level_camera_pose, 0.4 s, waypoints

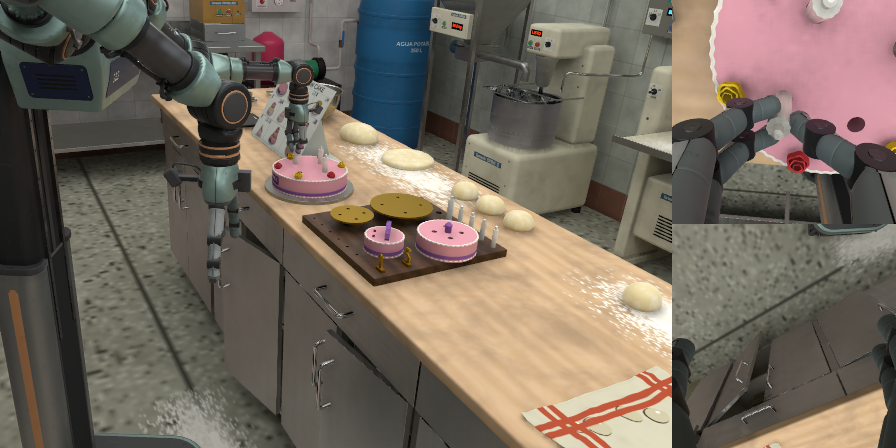R -153 460 892, 0 100 0, -1 0 100, 126, tips 0 -75 146, 12 74 147, -12 74 147. L -86 607 1886, -1 100 6, 48 6 -88, 4, tips 0 11 144, 12 -10 146, -12 -10 146. Base. Camera 727, 2 41 91, 100 -6 0
R462615473500600500499500600126t500500500i500500500m500500500 L479652721499600506548506412004t500500500i500500500m500500500 B500500500

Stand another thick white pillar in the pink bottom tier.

L478655721500600507548506412000t500477487i500521489m500518492
